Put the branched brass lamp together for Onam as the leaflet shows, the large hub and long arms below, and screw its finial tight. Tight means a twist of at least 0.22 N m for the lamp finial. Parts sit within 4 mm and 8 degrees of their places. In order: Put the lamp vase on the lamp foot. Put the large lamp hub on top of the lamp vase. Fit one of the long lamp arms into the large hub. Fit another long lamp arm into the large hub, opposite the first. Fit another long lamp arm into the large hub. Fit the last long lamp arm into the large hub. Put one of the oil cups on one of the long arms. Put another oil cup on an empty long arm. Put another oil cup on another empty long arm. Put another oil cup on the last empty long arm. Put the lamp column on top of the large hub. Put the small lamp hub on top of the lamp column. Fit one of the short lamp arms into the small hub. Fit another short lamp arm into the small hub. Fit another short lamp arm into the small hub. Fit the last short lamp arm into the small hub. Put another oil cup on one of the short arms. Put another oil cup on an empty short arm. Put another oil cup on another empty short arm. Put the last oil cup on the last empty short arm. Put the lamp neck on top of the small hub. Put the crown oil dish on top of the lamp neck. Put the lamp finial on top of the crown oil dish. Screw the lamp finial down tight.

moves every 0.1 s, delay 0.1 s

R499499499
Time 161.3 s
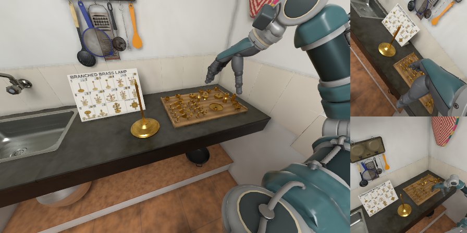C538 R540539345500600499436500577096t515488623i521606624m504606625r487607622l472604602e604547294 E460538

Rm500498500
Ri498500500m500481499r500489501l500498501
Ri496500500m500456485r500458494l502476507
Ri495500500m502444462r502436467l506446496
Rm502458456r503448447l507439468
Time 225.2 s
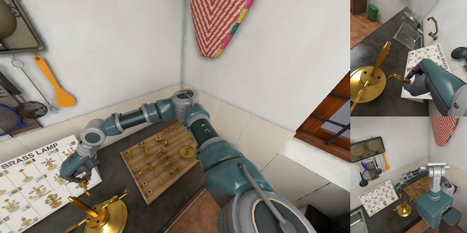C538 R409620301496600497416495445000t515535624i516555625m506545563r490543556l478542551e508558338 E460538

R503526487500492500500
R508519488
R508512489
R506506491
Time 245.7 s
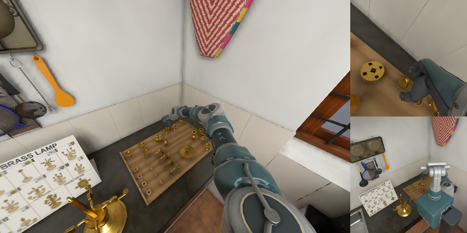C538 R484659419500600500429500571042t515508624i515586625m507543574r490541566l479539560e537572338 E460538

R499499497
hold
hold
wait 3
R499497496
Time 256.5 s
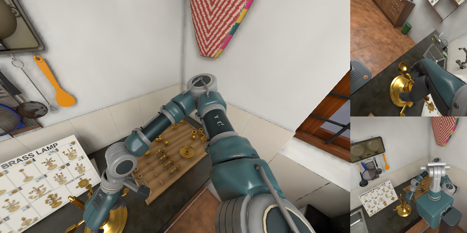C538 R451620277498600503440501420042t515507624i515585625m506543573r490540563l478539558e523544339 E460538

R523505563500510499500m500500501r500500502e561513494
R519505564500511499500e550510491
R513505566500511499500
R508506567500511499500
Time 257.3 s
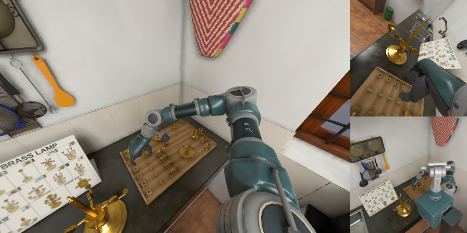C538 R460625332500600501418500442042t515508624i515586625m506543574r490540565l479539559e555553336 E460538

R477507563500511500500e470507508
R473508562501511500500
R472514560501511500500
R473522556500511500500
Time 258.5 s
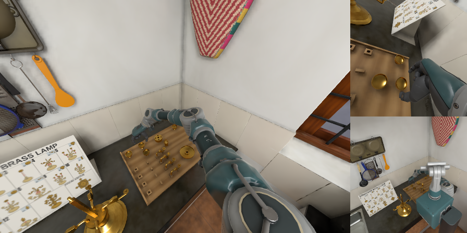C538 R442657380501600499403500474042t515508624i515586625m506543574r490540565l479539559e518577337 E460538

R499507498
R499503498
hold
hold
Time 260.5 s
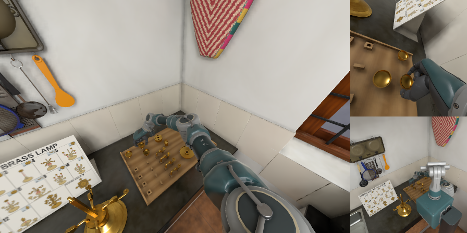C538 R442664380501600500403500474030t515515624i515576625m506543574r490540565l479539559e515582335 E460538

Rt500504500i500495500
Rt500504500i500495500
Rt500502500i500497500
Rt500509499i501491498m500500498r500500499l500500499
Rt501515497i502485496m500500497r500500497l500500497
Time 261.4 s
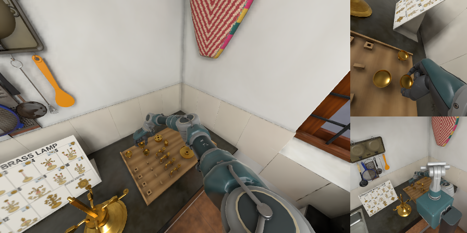C538 R442664380501600500403500474023t515519624i515572625m506544570r491540562l479540556e515582335 E460538

R500495498m500500497r500500497l500501498
R500487498e501491503
R500472498500501500500m500500497r499501497l500500498e508481507
R500456497500502500500e516471509
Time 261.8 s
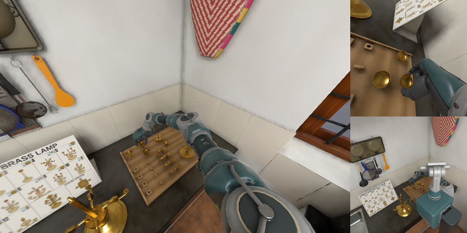C538 R442659380501600500403500474023t515520624i516572625m506544567r490540559l479540554e517577337 E460538

R500442496500503500500m500500497l500501498e520464509
R499433495501504500500e520461508
R498430494500504500500m500501498r500501499l500501498e518460504
R497430493500505499500e514461501
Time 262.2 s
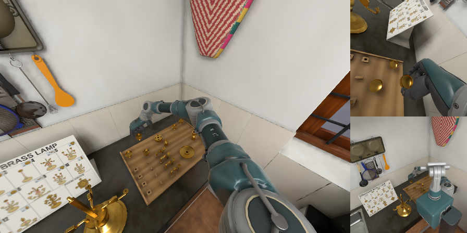C538 R441637380500600501402500479023t515520624i516572625m506544564r490541557l478541552e524565339 E460538

R496430491500505499500e510462500
R494430489500505500500r500502499e508463498
R493431485500505500500e506463496
R490433481500505499500
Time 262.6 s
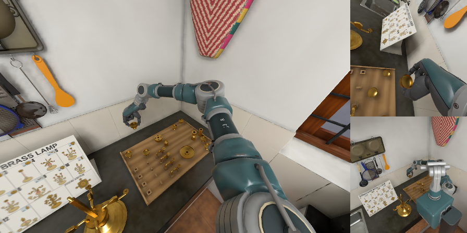C538 R439606376500600500401500487023t515520624i516572625m506545563r490543556l478542551e531545339 E460538

R486437474500505499500
R480443465500505499500e496468492
R475459455501505500500e493469491
R470480446501506500500e487474492
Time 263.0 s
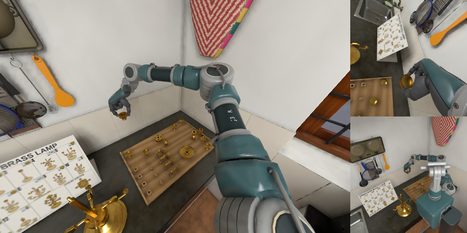C538 R431583363501600501400501494023t515520624i516572625m506545563r490543556l478542551e530531336 E460538

R467501441500506499500e482480492
R466513440500506499500e475482492
R467519441500506500500e470482490
R467520441500505500500e465480486
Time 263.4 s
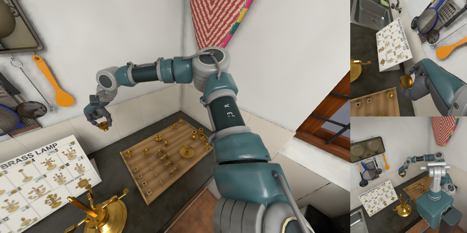C538 R417587340502600501400502502023t515520624i516572625m506545563r490543556l478542551e521522332 E460538

R468519440500505500500
R469520439500506500500e456486482
R470520439501506500500e455488479
R471521439500506500500e454496480
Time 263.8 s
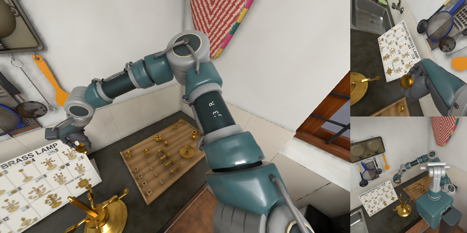C538 R405595317503600501401502510023t515520624i516572625m506545563r490543556l478542551e504515324 E460538

R474521438500506500500e456506483
R477521436500505500500e459522491
R482520436501505500500e462530494
R489520436500505500500e462523487
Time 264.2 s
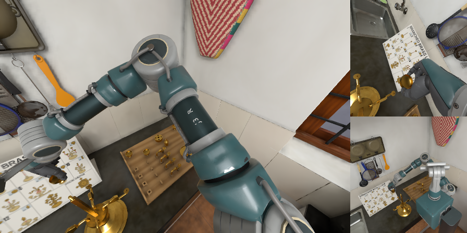C538 R396603295503600502401503516023t515520624i516572625m506545563r490543556l478542551e491518320 E460538

R497521437500505500500
R506521440500505501500
R511525449500504500500e474522488
R510529462500503500500e479538498
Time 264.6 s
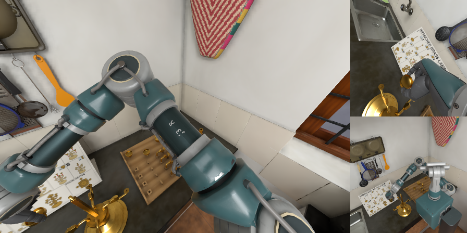C538 R396613269504600502403503523023t515520624i516572625m506545563r490543556l478542551e474527313 E460538

R507530475500502500500e484546504
R504528486500502500500e489542504
R502523493e495536506
R501517497e499527506
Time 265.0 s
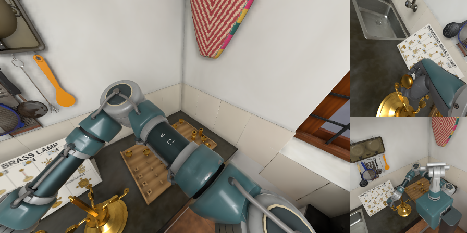C538 R398625261504600502403504526023t515520624i516572625m506545563r490543556l478542551e469543313 E460538

R501510499e500519504
R501505499e501513503
Re502511504
hold
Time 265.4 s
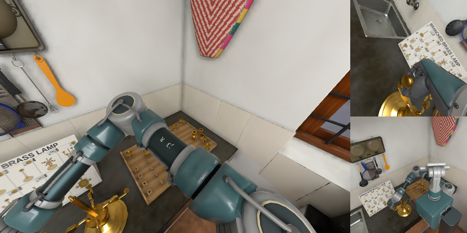C538 R398628261504600502403504526023t515520624i516572625m506545563r490543556l478542551e470549315 E460538

R500499499
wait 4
R501500499
R501500500t502517497
hold
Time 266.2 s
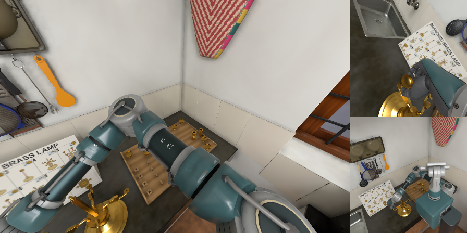C538 R398628261504600502403504526023t515520624i516572625m506545563r490543556l478542551e470550315 E460538

hold
hold
R500501499
R501503499
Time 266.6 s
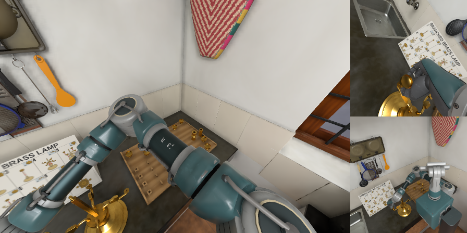C538 R398628261504600502403504526024t516519624i516572625m506545563r490543556l478542551e470550315 E460538

R502505500e502510503
R502505500e503513504
R501506500e503514504
R501506499e500512503
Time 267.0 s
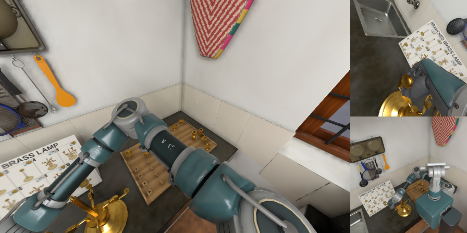C538 R399630262504600502403504526024t516519624i516572625m506545563r490543556l478542551e470554316 E460538

R500506499e501510502
R500505499e501506501
R500505499
R501505499
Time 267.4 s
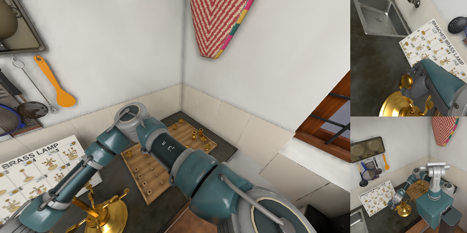C538 R399633262504600502403504526024t516519624i516572625m506545563r490543556l478542551e471558317 E460538

hold
hold
Rt500516497i501484497
R501501499499500500500t500507499i500493499
Rt500499500i501500500
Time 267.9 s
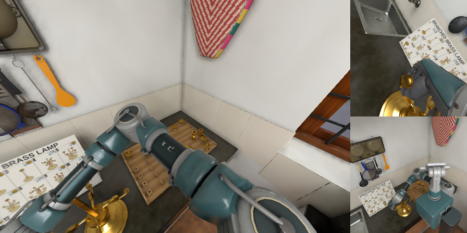C538 R399633262504600502403504526024t516520624i515572625m506545563r490543556l478542551e471558317 E460538

R501500499i501501500
R501499499499500500500t500498500i501501500
R500497499t500498500i500502500
R500492499501500500500t500496500i500503500
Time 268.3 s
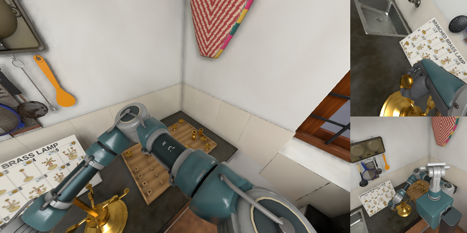C538 R399633262504600500403504526027t516517624i516574626m506545563r490543556l478542551e471558317 E460538

R500484501t500492500i500510500m500499505r500498504l500499504
R498470509501498500500t499491500i499510500m500498507r500499503l500499503
R496462522501496500500m500499509r500498507l501498506e517473513
R493472542500495501500m500500506r500499504l500500503e526480520
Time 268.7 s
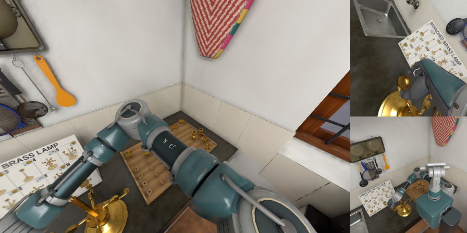C538 R398625265504600501403504524039t515509625i515584626m506543568r490542559l478541554e474551320 E460538

R492491558500494501500t500499500m500501504r500500504l500500503e533494525
R498507568499493500500r500500502l500500502e536506526
R508514567500492500500r500500502e540510526
R520516564500492501500m500500501e545508525
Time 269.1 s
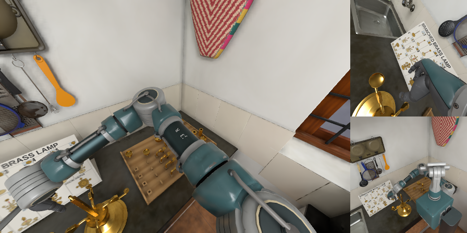C538 R396622288504600501401504515042t515507625i515585626m506544574r490541564l478540558e488551330 E460538

R528516560500492501500r500500502l500500501e548508523
R534516557499492501500r500499501e550508520
R537516555499492501500r500499501e549507516
R540516554500492501500e548507512
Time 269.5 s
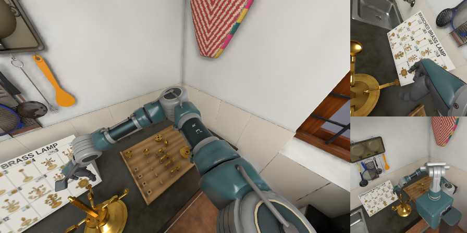C538 R408629313502600501400502504042t515507625i515585626m506543574r490541566l478540559e508554338 E460538

R542515553500491500500l501499501e547508509
R544514551500491500500
R544514550500491501500
R545517549500492500500
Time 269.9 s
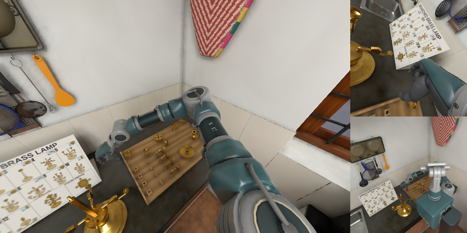C538 R425635335501600500400501492042t515507625i515585626m506543574r490540566l479539560e528558340 E460538

R544517549500492500500
R541520546500492500500
R537523542500493500500e519521496
R531525534500494500500e509518497
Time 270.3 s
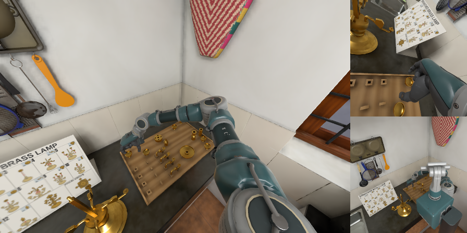C538 R443643355500600500402500482042t515507625i515585626m506544574r490540566l479539560e540567339 E460538

R524527527500495500500
R516527517500496500500
R509525509500497500500
R504519503
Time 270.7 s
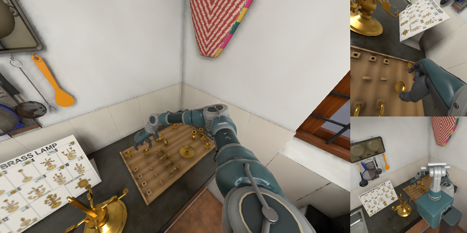C538 R452654365500600499403500475042t515507625i515585626m506544574r490540566l479539560e540574338 E460538

R501514500
R500508499501500500500
hold
hold
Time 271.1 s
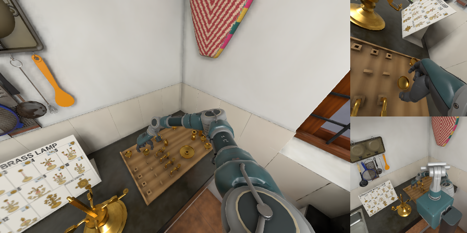C538 R453659366500600499403500475042t515507625i515585626m506544574r490540566l479539560e539577337 E460538

hold
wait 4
R500503498t499504500i500496500
R500508498
R500511498t500504500i500496500
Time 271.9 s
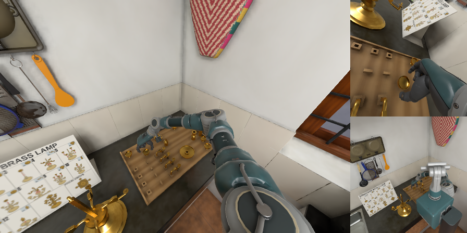C538 R453661366500600499403500474038t515510625i515582626m506543574r490540566l479539560e539578337 E460538

R499510499t500504500i500496500
R500507499i500495500
Rt500503500i500495500
Rt500504500i500494500
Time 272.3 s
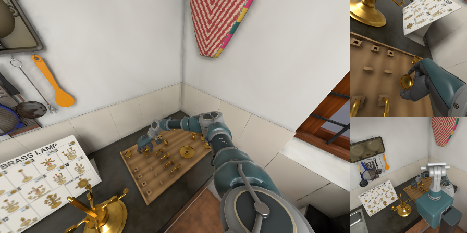C538 R453664366500600499403500474032t515514625i515577626m506543574r490540566l479539560e538580337 E460538

Ri500494500
Rt500504500i500494500
Rt500504500i500493500
Rt500501500i500497500
Rt501508499i501491498m500500499r500500499l500500499
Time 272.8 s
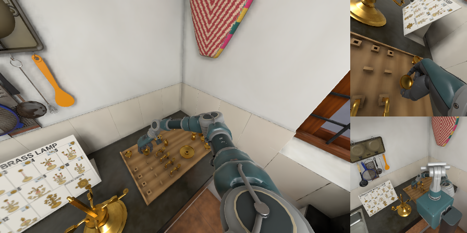C538 R453664366500600500403500474026t515516625i515572626m506543574r490540566l479539560e538580337 E460538

Rt501515497i502485496m500500497r500500497l500500497
Rt501519496i502482495l501500497
Rm500500497r500500497
Rt501519496i502482495m500500497r500500497l501501497
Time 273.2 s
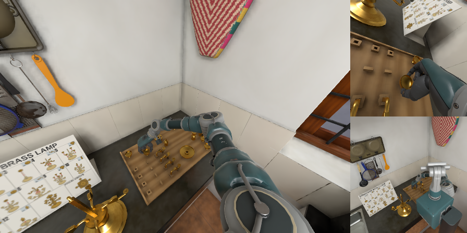C538 R453664366500600500403500474024t515517624i515570625m506544572r490540564l479539557e538580337 E460538

Rt502519496m500500497
R499495498m500500497r500500497
R498488497m500500497r500500497l500500498
R489481491e496489503
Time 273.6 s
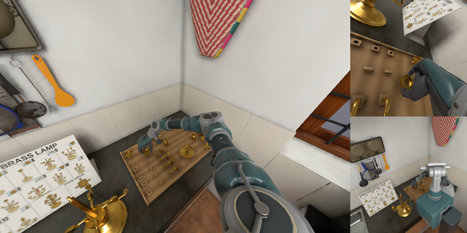C538 R452663366500600499403500475024t515518624i515570625m506544568r490540560l479540554e538579337 E460538

R474478480m500500497r500501498l500500498e488487504
R459476470e477486505
R450475464499500499500e469486504
R447473463m500501498r499501499l500501499e463484503
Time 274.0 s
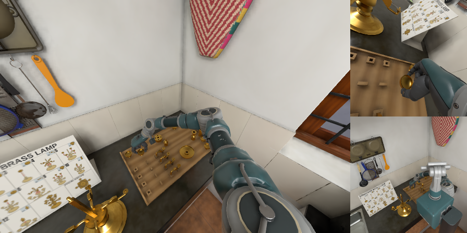C538 R441655358500600499403500474024t515518624i515570625m506544565r491541558l479540552e530573339 E460538

R447473462
R449473461499500500500
R450473459r500501499l500501499
R452473458499500499500e457482494
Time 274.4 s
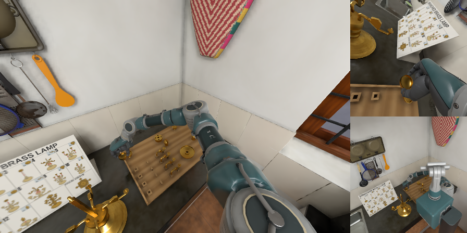C538 R422645345501600498403501475024t515518624i515570625m506545563r490541557l479541551e519568339 E460538

R455473455e458480491
R463472453e466480492
R475473450499500500500e476479492
R490478451e486479495
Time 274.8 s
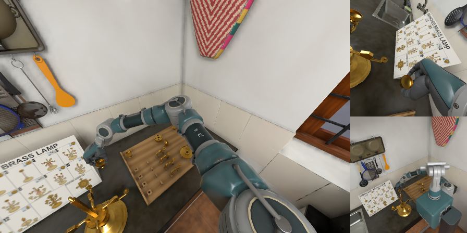C538 R404635328502600497403501475024t515518624i514570625m506545563r490542556l478542551e504560336 E460538

R500479455e494477497
R507487461e498481498
R507492469499500500500e498486498
R504498479e497492498
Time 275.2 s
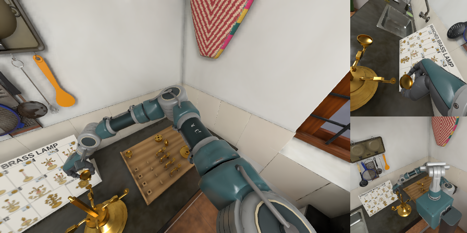C538 R402626309502600496403501474024t515518624i514570625m506545563r490542556l478542551e500549335 E460538

R502505489
R501507496
R500505498
hold
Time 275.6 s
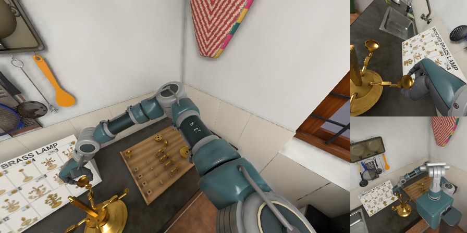C538 R403628305502600495403501474024t515518624i514570625m506545563r490542556l478542551e499549334 E460538

hold
R500500498
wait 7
R501501498
R501503498t501518496r500501499
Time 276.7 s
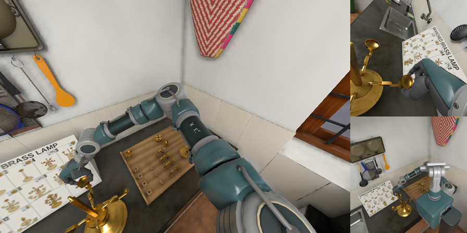C538 R403628305502600495403501474024t515518624i514570625m506545563r490542556l478542551e499549334 E460538

R500505498
R500506498
R500506498
R500506498501500500500
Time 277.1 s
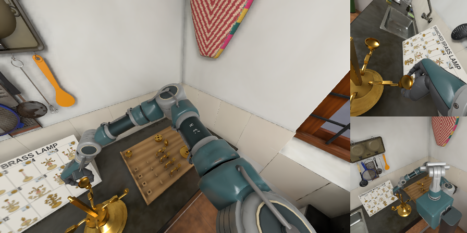C538 R403631305502600495403501474025t514518624i515570625m506545563r490543556l478542550e498551334 E460538

R500505498
R500505498
R501504498
hold
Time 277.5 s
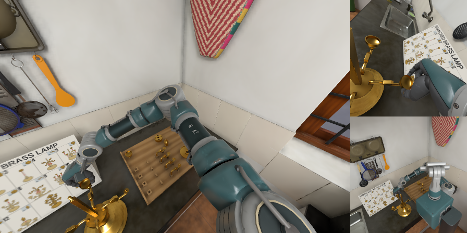C538 R403633305502600496403501474025t514518624i515570625m506545563r490543556l478542550e498552334 E460538

R500501498
hold
R500500498
Rt501516497i502485496
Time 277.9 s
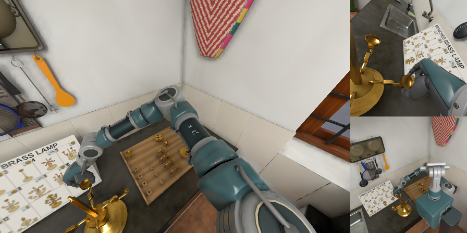C538 R403633305502600496403501474025t514518624i514570625m506545563r490543556l478542550e498552334 E460538

Rt501507499i501494499
R500500498499500500500t500499500i500501500
Ri500501500
Rt500498500i500501500
R500499499t500498500i500502500
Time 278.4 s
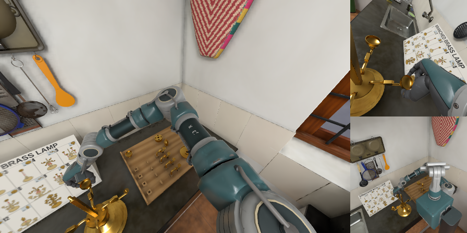C538 R403633305502600495403501474028t514516624i514573625m506545563r490543556l478542550e498552334 E460538

R500497499499500499500t500496500i500505500m500500501r500500501
R500492498500500500500t501491500i501512500m500499505r500499502l500499501
R501487499501500501500i500512500m500500506r500498506l500498505
R506491512502503501500t501496500m500500506r500499504l500498504
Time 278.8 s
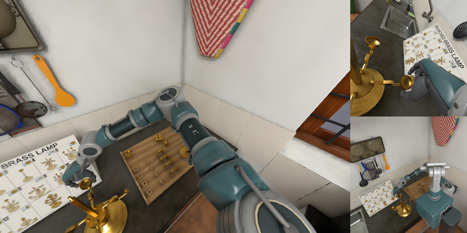C538 R403631305502600495403501474040t514508624i515583626m506544567r490542558l478541552e499551334 E460538

R512501530502506500500i500503500m500500506r500499506l501499506e517499506
R518514547501510500500m500499505r500499505e522506508
R520524556501514500500r500499505l501500504e524511508
R522531559501517500500r500500502l500500502e522515507
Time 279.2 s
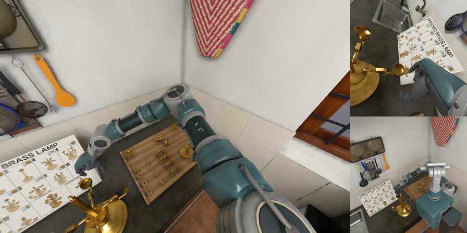C538 R409635322502600496401501487042t515508624i515586626m506543573r490540565l479539558e507552337 E460538

R521531557502517501500m500500501r500500501e517514505
R520529555502517501500
R520528552502516500500
R518526547502514500500
